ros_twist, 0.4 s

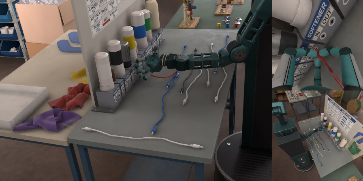R 219 -614 42, -1 -82 -57, 1 57 -82, 10, tips 0 -11 134, 12 7 135, -13 8 135. Base. Camera 1656 18 850, -79 -36 -50, -35 93 -12

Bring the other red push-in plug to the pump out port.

twist: {linear: {x: 0.002, y: 0.003, z: 0.000}, angular: {x: 0.00, y: 0.00, z: 0.00}}
gripper: {position: 0.016}
thumb: {thumb_x: 0.000, thumb_y: -0.011, thumb_z: -0.001}
index: {index_x: 0.021, index_y: 0.008, index_z: 0.009}
middle: {middle_x: -0.021, middle_y: 0.008, middle_z: 0.010}
cmd_vel: {linear: {x: 0.000, y: 0.000}, angular: {z: 0.000}}
